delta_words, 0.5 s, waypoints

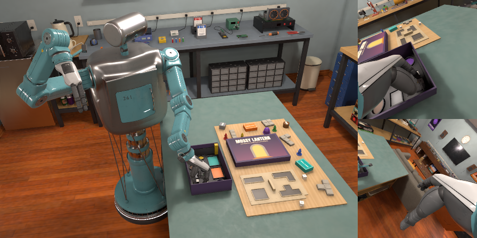R -377 484 871, 0 100 0, 44 0 -90, 96, tips 15 -12 123, 21 106 124, 4 106 125. L 35 932 867, -11 91 -39, -97 -18 -16, 4, tips 15 -33 124, 16 -58 125, 7 -45 62. Base. Camera 958, -3 56 83, 100 6 0

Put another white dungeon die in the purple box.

R right 0 L down 3 away 4 tipnear 12 ccw 1 close 4t501484495i502514495m500500500 B500500500
